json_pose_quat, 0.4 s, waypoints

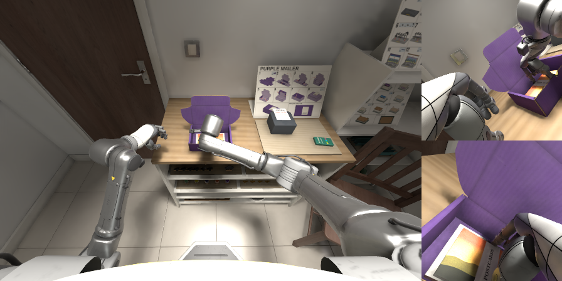R 667 5 851, 0 0 -100, 100 -6 0, 59, tips 10 -2 135, 17 97 138, 7 49 68, -11 46 60. L 560 222 954, 39 -17 -91, -83 37 -42, 27, tips 15 -29 134, 25 -72 135, 7 -72 135, -11 -73 132. Base. Head 0 50. Camera 132 1 1471, 64 0 -77, 0 -100 0
{"right": {"position": [0.667, 0.005, 0.851], "rotation": [0.001, 0.729, 0.684, 0.001], "gripper": 0.059, "thumb": [0.010, -0.002, 0.135], "index": [0.017, 0.097, 0.138], "middle": [0.007, 0.049, 0.068], "ring": [-0.011, 0.046, 0.060]}, "left": {"position": [0.560, 0.222, 0.954], "rotation": [0.119, -0.530, 0.820, -0.181], "gripper": 0.027, "thumb": [0.015, -0.029, 0.134], "index": [0.025, -0.072, 0.135], "middle": [0.007, -0.072, 0.135], "ring": [-0.011, -0.073, 0.132]}, "base": [0.000, 0.000, 0.000], "head": [0.002, 0.871]}

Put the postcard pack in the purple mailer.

{"right": {"position": [0.667, 0.005, 0.861], "rotation": [0.000, 0.729, 0.684, 0.000], "gripper": 0.058, "thumb": [0.010, -0.001, 0.135], "index": [0.017, 0.098, 0.138]}, "left": {"rotation": [0.119, -0.530, 0.820, -0.180], "index": [0.025, -0.072, 0.136], "ring": [-0.011, -0.074, 0.132]}, "head": [0.005, 0.870]}
